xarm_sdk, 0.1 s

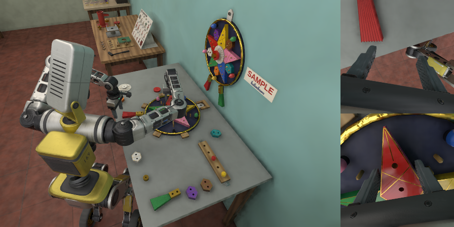R 542 -343 38, 0 0 -100, 23 -97 0, 59. L 311 -60 94, 0 0 -100, -100 3 0, 70. Base. Camera -453 -521 900, 70 13 -70, 18 -98 0
right.set_servo_cartesian([541.7, -343.2, 38.3, 179.9, 0.2, 13.5])
right.set_gripper_position(458)
left.set_servo_cartesian([311.5, -60.4, 94.3, -179.8, 0.0, -91.6])
left.set_gripper_position(541)
base.move(0.0, 0.0, 0.0)

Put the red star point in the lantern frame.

right.set_servo_cartesian([541.7, -343.2, 33.3, 180.0, 0.2, 13.5])
right.set_gripper_position(428)
left.set_servo_cartesian([311.4, -60.5, 94.3, -179.8, -0.1, -91.5])
